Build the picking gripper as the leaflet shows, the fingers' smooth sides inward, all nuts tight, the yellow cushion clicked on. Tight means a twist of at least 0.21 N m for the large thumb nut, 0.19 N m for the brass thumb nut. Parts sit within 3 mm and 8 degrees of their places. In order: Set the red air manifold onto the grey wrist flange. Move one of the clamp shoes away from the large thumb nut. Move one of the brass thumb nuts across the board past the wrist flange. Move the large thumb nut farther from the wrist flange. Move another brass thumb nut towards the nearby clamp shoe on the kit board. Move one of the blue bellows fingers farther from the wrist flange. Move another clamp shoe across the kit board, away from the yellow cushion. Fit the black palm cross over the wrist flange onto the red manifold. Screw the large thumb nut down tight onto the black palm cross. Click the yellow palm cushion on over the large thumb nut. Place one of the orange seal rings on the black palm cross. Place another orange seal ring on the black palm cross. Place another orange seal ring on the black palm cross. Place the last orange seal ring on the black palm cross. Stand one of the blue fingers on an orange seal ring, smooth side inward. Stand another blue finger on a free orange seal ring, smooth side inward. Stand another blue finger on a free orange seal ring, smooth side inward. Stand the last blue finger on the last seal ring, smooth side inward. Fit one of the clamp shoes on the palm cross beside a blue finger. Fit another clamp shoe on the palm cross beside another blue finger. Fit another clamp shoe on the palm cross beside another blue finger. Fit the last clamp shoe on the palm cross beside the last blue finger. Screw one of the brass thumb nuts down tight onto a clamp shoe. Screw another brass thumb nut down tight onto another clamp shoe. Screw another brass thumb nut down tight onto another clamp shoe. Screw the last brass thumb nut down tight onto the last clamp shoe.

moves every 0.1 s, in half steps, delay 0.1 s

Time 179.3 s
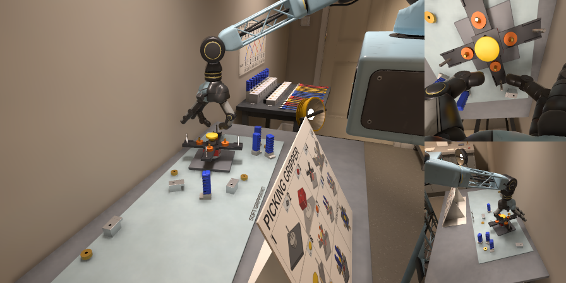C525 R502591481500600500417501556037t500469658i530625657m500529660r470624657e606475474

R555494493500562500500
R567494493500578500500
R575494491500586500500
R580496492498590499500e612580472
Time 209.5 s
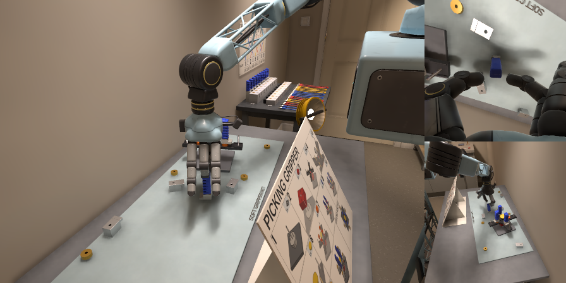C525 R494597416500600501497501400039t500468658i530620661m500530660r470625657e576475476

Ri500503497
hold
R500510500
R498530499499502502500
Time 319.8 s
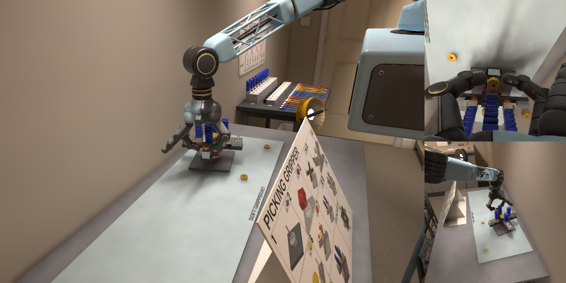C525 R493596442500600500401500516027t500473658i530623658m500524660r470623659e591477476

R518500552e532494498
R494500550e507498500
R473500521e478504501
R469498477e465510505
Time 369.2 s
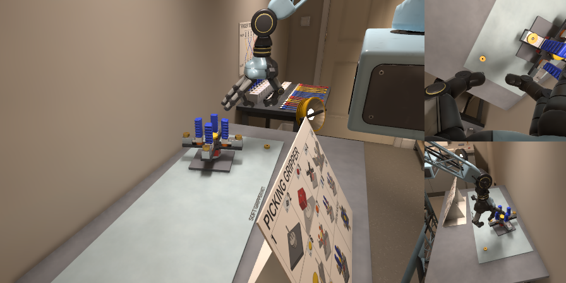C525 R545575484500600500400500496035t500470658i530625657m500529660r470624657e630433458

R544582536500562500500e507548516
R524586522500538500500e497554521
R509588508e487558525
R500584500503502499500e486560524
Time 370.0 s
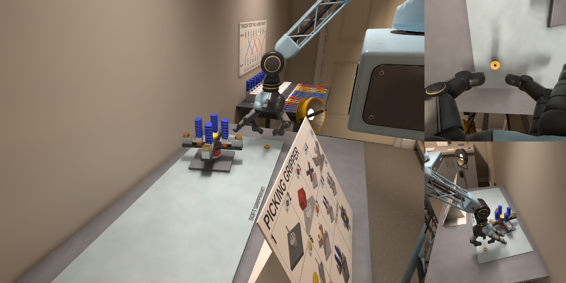C525 R554607492500600500410500543036t500470658i530625657m500529660r470624657e629454466

R501516498
hold
hold
hold
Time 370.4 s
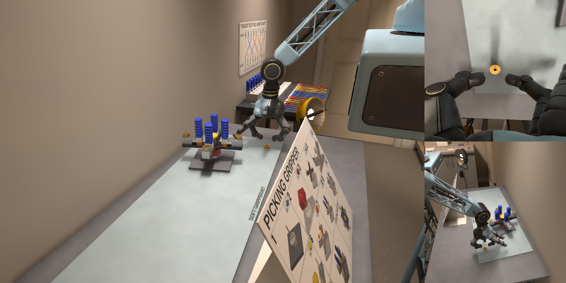C525 R554612492500600500409500542036t500470658i530625657m500529660r470624657e628458467

hold
R500520500
R500540500
R500552500e495542509
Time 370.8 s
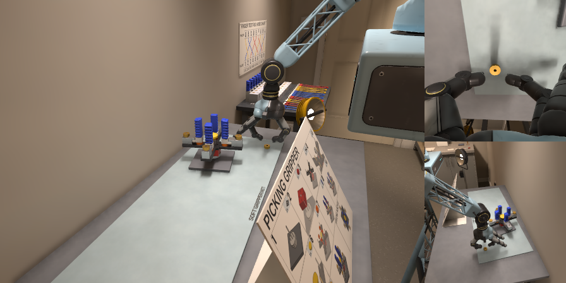C525 R554614492500600500409500542036t500470658i530625657m500529660r470624657e628458467

R502546501500498500500
R503528499
R500510500
hold
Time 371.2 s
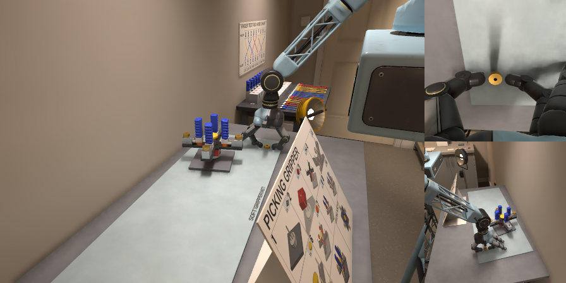C525 R554621492500600500409500541035t500470657i530625657m500528659r470624657e626465469

Rt500502501m500499501
Rt500506501m500496501
hold
Rm500496501
Rm500496501
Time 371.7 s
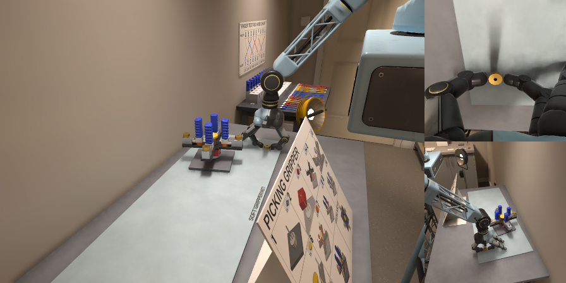C525 R554621492500600500409500541027t500474657i530625657m500525659r470624657e626465469

Rm500496501
Rt500502501m500496501
Rt500503500m500495500
Rm500499500
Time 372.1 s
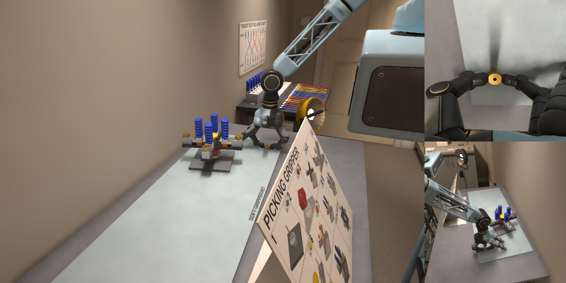C525 R554621492500600500409500541021t500476657i530625657m500520660r470624657e626465469

Rt500499500i500499500m500499500r500500501
Rt500501499i500496504m500496498r500495504
Ri500493506r500493506
R500500500t500502500i500492506r500492506
R500486500i500492506r500492506
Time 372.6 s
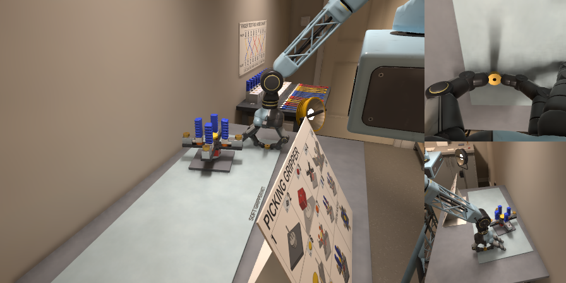C525 R554621492500600500409500541020t500476656i530620661m500519659r470620660e626465469

R500466500i500492506m500496499r500492506
R500446500i500492505r500492505e513458489
R500432500t500503499i500492505r500492505e517456487
R502424501i500492505r500492505
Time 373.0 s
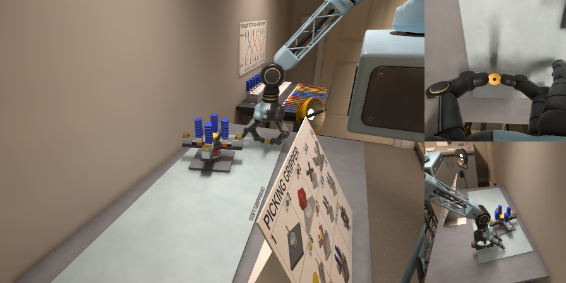C525 R554614492500600500409500541019t500476657i530610668m500519659r470610667e627460468

R496420500i500493504
R479420499i500493504r500494504e499444486
R457420498498502499500e486454492
R431428498497504501500e467464501
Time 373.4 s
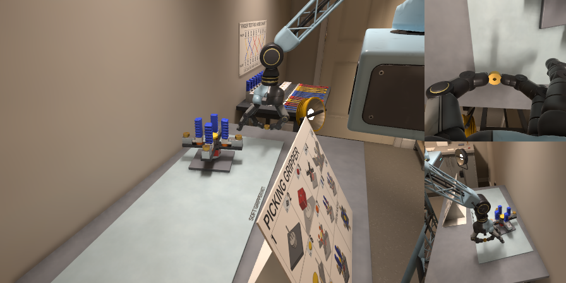C525 R552597492500600500409500541019t500476657i530602673m500519659r470603672e629448464

R409436500e445470509
R398452500500504500500e432482516
R400466501e429496518
R401480499500504500500e428508520
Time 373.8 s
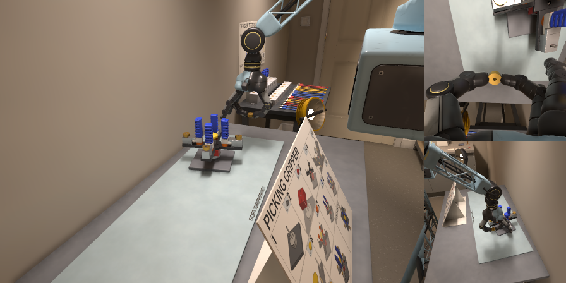C525 R534585492500600500410500544019t500477657i530600674m500519659r470601673e620442466

R401490499e425514520
R398498500499504502500e422520521
R403504498e424522518
R419504499500502500500e436520513
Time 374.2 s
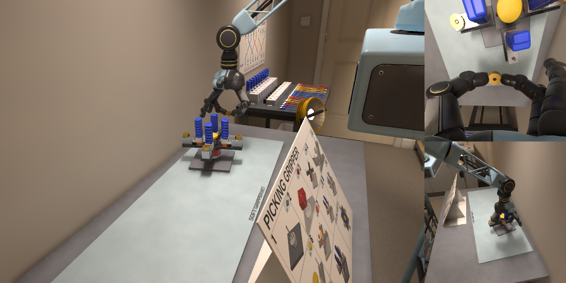C525 R513584492500600499411500546019t500477657i530600674m500519659r470601673e604444470

R443504498e453518509
R469502500502502501500
hold
R500500500
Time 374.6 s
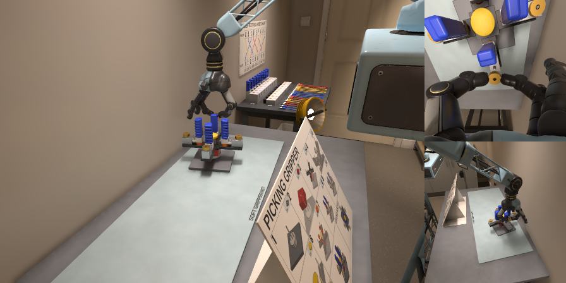C525 R503585492500600500412500547019t500477657i530600674m500519659r470601673e594448472

hold
hold
hold
R502512501
R502526504
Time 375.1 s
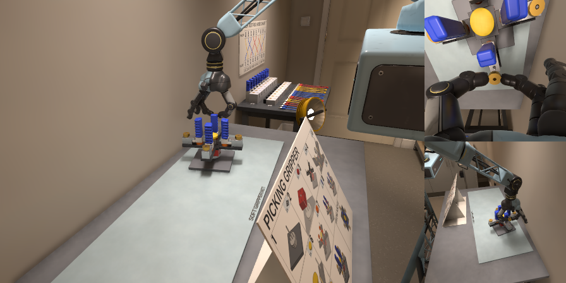C525 R503585492499600500412500547019t500477657i530600674m500519659r470601673e594447472

R502536504
R502534504e491526507
R500526500e494524506
R500520500500500500500e495516504
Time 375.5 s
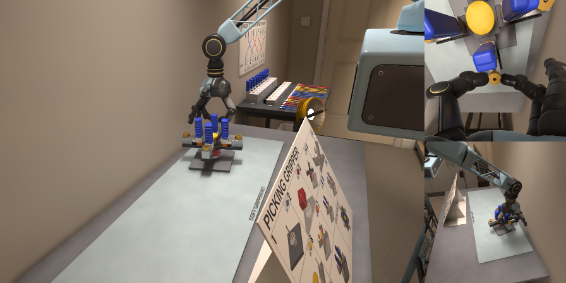C525 R503591493500600500412500547019t500477657i530600674m500519659r470601673e593451473

R500516500e493512503
R500516500e496512502
R503512499e499510502
R503508499
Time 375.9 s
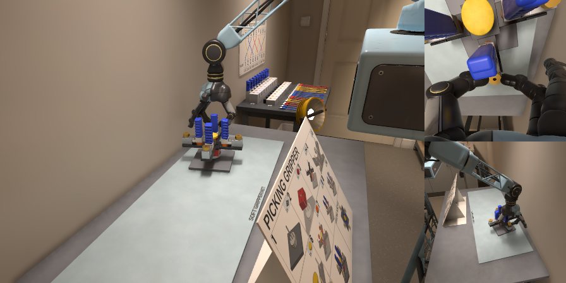C525 R503595493500600499412500547019t500477657i530600674m500519659r470601673e592454473

R502504501
R500504500
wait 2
Rt500501500m500498500r500499500
R502502501501500498500t500500501m500499500r500499500
Rt500499500m500501500r500501500
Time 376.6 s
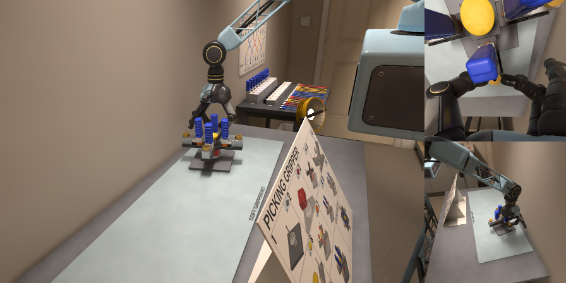C525 R503596493500600500412500547019t500477657i530600674m500519659r470600674e592455473

R500502500r500501500
Rt500499500m500501500
R500500496t500498500m500501500
R495500485t500497500m500502500
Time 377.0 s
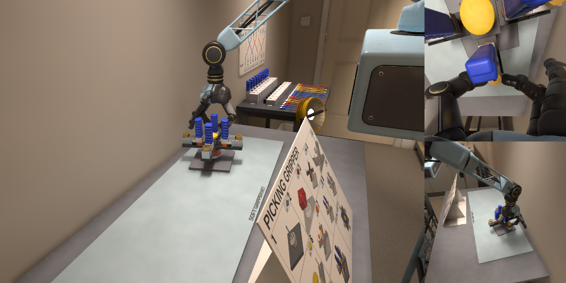C525 R504596493500600500412500547022t500475657i530600674m500521659r470601673e591455473

R489500475t500498500
R496498475t500500499
R510498487t500501500i500503498m500501500r500503498e514498499
R525500520i500513492r500513492
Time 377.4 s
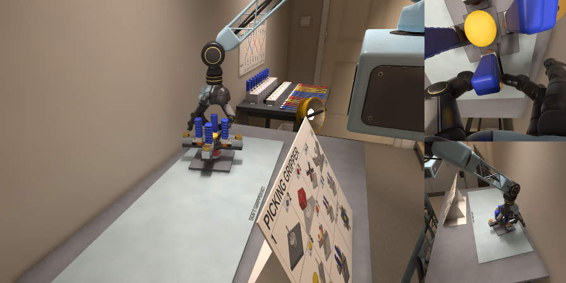C525 R503596489501600500412500547025t500474657i530600674m500522659r470601673e590453473

R529502545t500500501i500515491m500501500r500516490
R511502551i500512492r500512492
R485500529i500507495
R463498487i500505496r500503497e477508503
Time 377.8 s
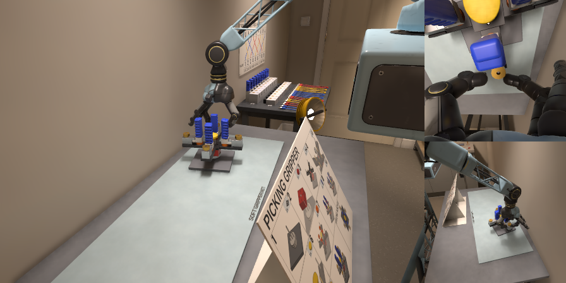C525 R506596496500600500412500547027t500474657i530615664m500524660r470617664e593455473

R466500456i500506496r500505496
R492500451i500505496r500505496
R516500473
R535500512i500501499r500502498e532496498
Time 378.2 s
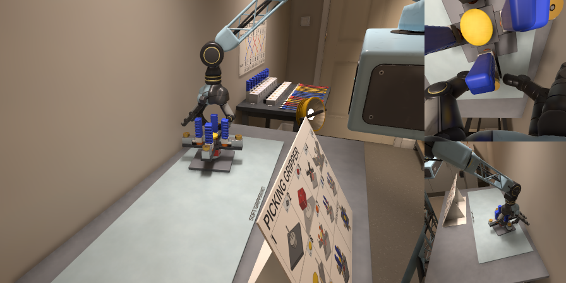C525 R502596489500600500412500547027t500473658i530621660m500524660r470622660e589454474

R534500544i500505496e532510501
R511500548i500505496m500498500e512516503
R483500529m500496499r500501499
R462500486i500501499r500501499
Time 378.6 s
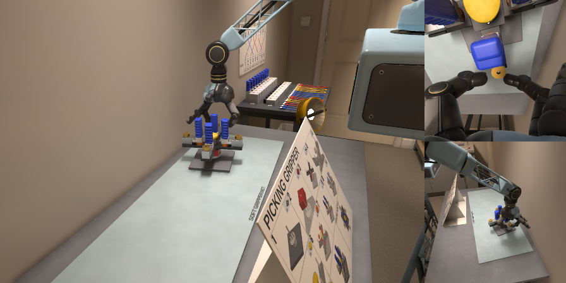C525 R506596496500600500412500547028t500474658i530623658m500525660r470623658e594455473

R466500456i500501499e472494500
R492500451t500501500i500502498
R517498471
R537500513
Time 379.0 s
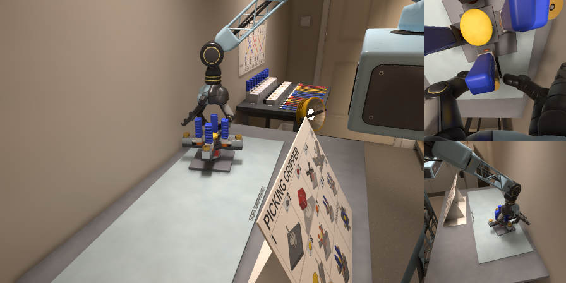C525 R502596489500600500412500547027t500473658i530622659m500524660r470624657e589455474

R533500543i500503497e535508500
R511502548
R484502527
R463498487
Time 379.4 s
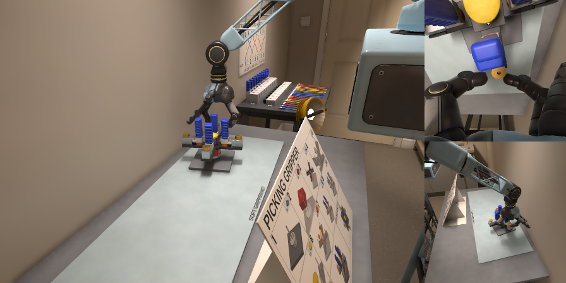C525 R506596496500600500412500547027t500474658i530622659m500524660r470624657e594455473

R466498456
R493498454e492488498
R516500473e515490498
R537500513e533500499
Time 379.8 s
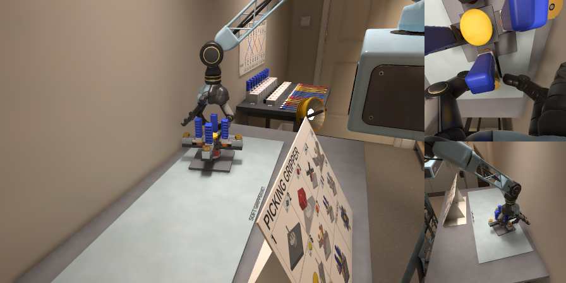C525 R502596489500600500412500547027t500473658i530622659m500524660r470624657e589454473

R533500543
R511502548m500497499
R484502527
R463498487e476504502
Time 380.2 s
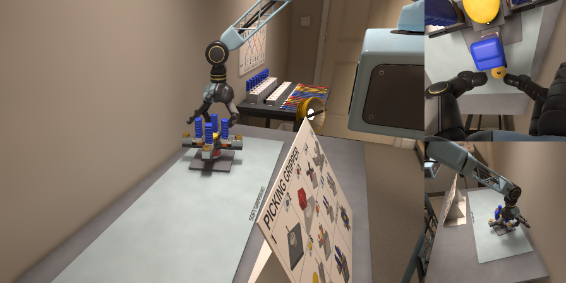C525 R506596496500600500412500547027t500474658i530622659m500525660r470624657e593455473

R466498456e477496500
R494500452
R517500471
R537500513
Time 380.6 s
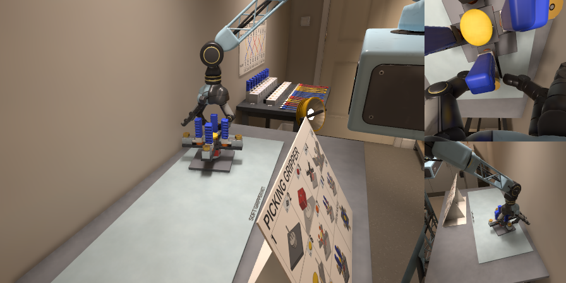C525 R502596489500600500412500547028t500473658i530622659m500524660r470624657e589454474

R533500543e531506500
R510500550e512516503
R484502527m500495498e491518504
R463500487e473506502
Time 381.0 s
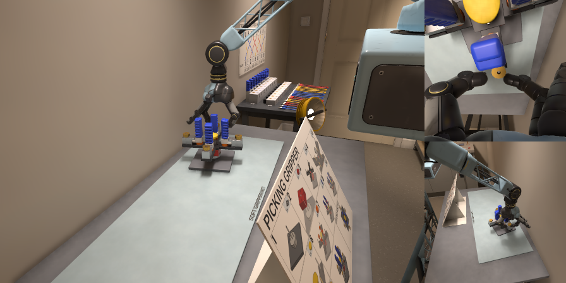C525 R506596496500600500412500547028t500474658i530622659m500525660r470624657e593455473

R466500456m500499500
R493498454m500500501
R519498472
R537500513e532496498
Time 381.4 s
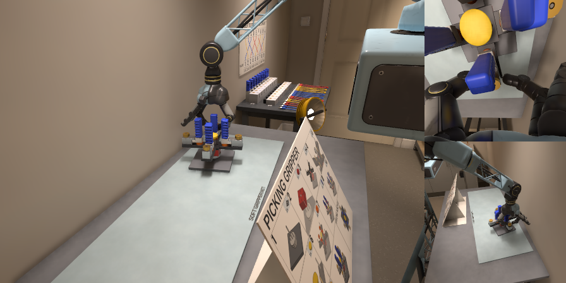C525 R502596489501600500412500547027t500473658i530622659m500524660r470624657e589454473

R533500543e532510501
R511502548m500496498e512516503
R484502527m500495498e491516504
R463500487m500498499e473506502
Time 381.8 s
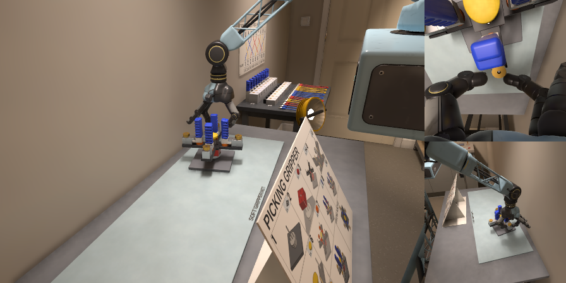C525 R506596496500600500412500547027t500474658i530622659m500524660r470624657e593454473

R467500457m500500499e472494500
R494500452m500501500
R517498471
R536498514
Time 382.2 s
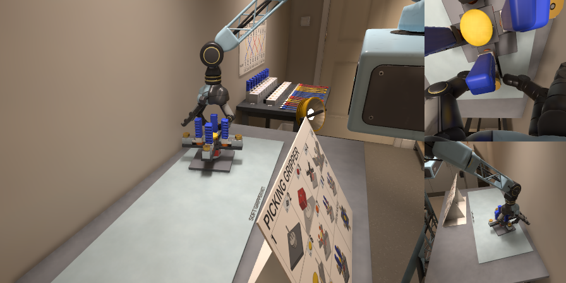C525 R502596489500600500412500547027t500473658i530622659m500524660r470624657e589454473

R535500542e532508501
R527502541m500496499
hold
Rm500497499
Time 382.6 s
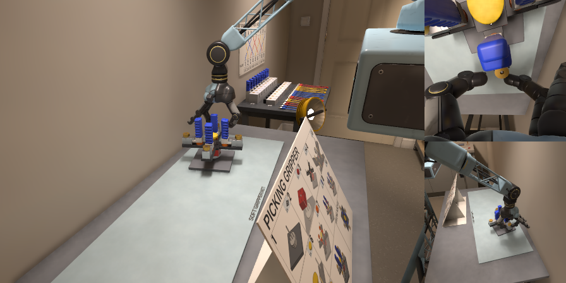C525 R508596495500600500412500547028t500474658i530622659m500525660r470624657e594454473

Rm500499500
R499500502
R484500507
R467500508
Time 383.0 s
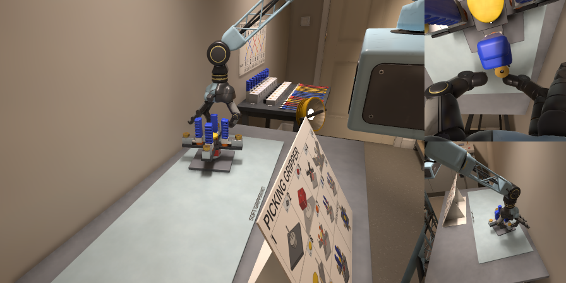C525 R507596495500600500412500547026t500474658i530622659m500524660r470624657e594454473

R458500484
R467500457e472496500
R492498451e497492498
R516498470
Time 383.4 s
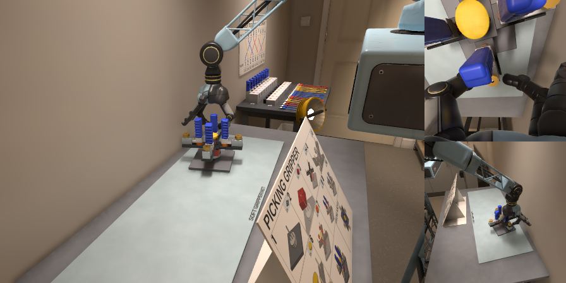C525 R501596491500600500412500547028t500472658i530622659m500524660r470624657e589455474

R537500513
R534500544
R511502548m500498499e512514503
R484502527m500495498e492520505
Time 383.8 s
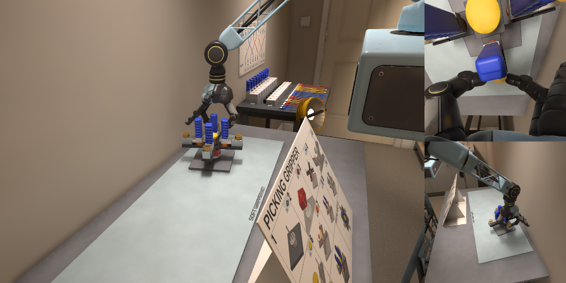C525 R506596494501600500412500547030t500474658i530622659m500527661r470624657e592453473

R465500488m500498499e475512503
R466498459
R492498451
R517500471
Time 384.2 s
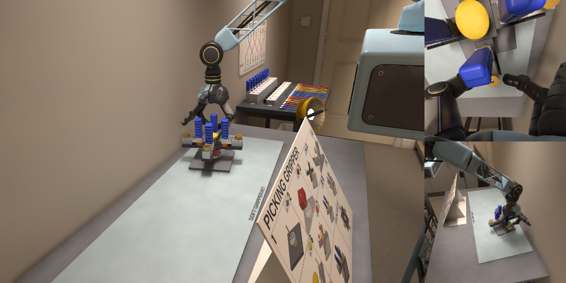C525 R501596491500600500412500547028t500472658i530622659m500524660r470624657e589455474

R537500513
R534500544e532510501
R511500548e514520504
R484502527
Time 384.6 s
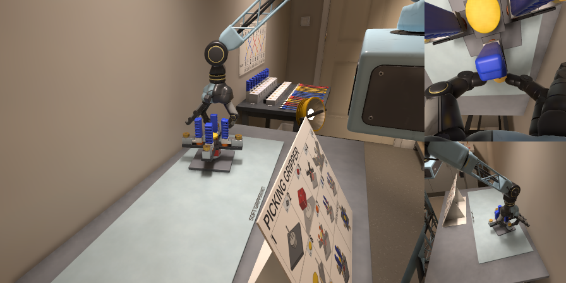C525 R506596494501600500412500547030t500474658i530622659m500527661r470624657e592453473

R463500487
R466500456
R492498451e492488498
R517498471
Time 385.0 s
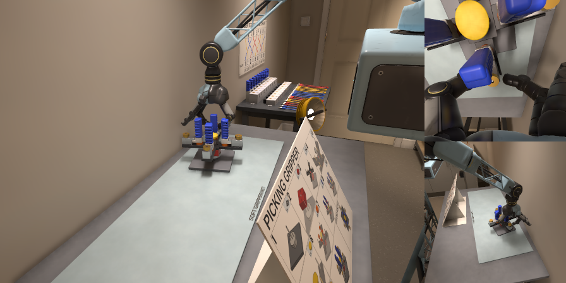C525 R501596491500600500412500547028t500473658i530622659m500524660r470624657e588454473

R537500513
R534500544
R510502550e514520504
R485502529e492522505
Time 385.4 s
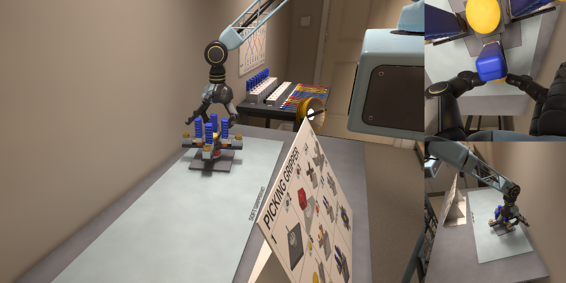C525 R506596494501600500412500547030t500474658i530622659m500527661r470624657e592453473

R465500488e473506502
R466498456e470490499
R492498451
R519500472
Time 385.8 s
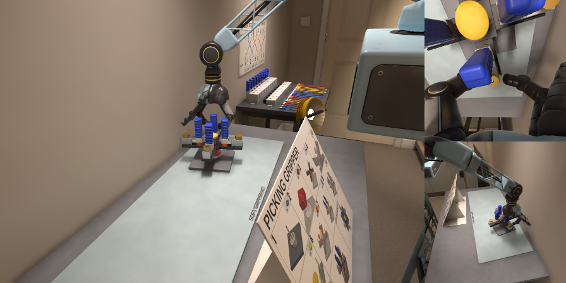C525 R501596491500600500412500547028t500473658i530622659m500524660r470624657e589455474

R537500513
R533500543e532508501
R511500551
R485502529
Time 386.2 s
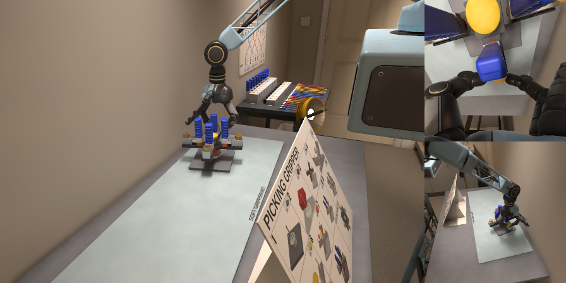C525 R506596494500600500412500547030t500474658i530622659m500527661r470624657e592453473

R463500487
R466500456e477496500
R493498454e494492499
R519498472
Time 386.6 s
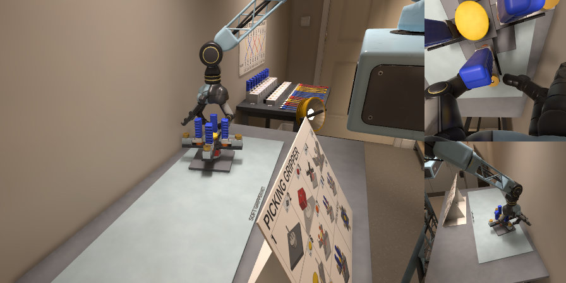C525 R501596491500600500412500547028t500473658i530622659m500524660r470624657e589455474

R537500513
R533500543
R513502549
R485502529e492522505
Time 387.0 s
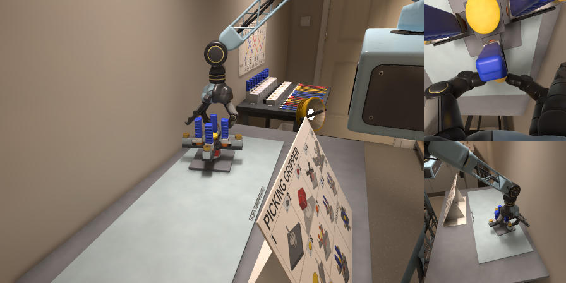C525 R506596494501600500412500547030t500474658i530622659m500527661r470624657e592453473

R463500487
R466500456500500500500
R493498454
R519498472e514486497
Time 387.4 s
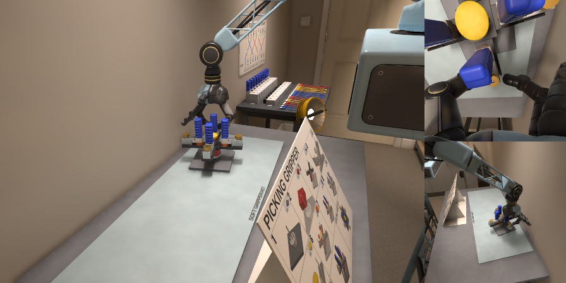C525 R501596491500600500412500547028t500473658i530622659m500524660r470624657e589455474

R537500513e533498499
R534500544e532510501
R511502551e512516503
R485502529
